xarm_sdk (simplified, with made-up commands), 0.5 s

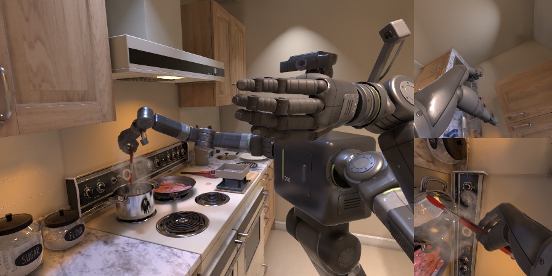R 580 -541 328, -16 -69 -70, 99 -10 -12, 5, tips 16 33 123, 21 55 125, 4 53 123, -12 52 120, -26 49 107. L 395 371 578, 83 -53 17, -55 -83 11, 96, tips 15 12 123, 21 -106 124, 4 -106 125, -13 -107 122, -28 -104 102. Base. Camera 550 687 567, -26 -95 -16, -96 27 -4
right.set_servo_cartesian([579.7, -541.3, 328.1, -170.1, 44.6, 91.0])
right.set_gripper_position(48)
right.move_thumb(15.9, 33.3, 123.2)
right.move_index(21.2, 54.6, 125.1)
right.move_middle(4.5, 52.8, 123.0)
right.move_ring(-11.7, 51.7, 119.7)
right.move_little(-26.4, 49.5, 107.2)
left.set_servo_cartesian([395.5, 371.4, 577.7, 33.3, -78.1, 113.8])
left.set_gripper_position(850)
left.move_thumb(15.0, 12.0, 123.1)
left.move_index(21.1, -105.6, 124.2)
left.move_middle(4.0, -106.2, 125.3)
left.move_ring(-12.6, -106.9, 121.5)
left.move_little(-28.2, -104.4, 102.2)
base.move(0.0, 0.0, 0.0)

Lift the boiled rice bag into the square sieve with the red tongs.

right.set_servo_cartesian([579.8, -541.1, 328.4, -170.1, 44.5, 91.0])
right.set_gripper_position(0)
right.move_thumb(15.8, 75.2, 99.2)
right.move_index(18.6, 27.8, 110.1)
right.move_middle(5.1, 36.7, 112.9)
right.move_ring(-11.4, 49.2, 118.6)
right.move_little(-25.8, 48.1, 106.6)
left.set_servo_cartesian([395.5, 371.5, 577.7, 33.6, -78.1, 113.5])
base.move(-0.1, 0.0, 0.0)
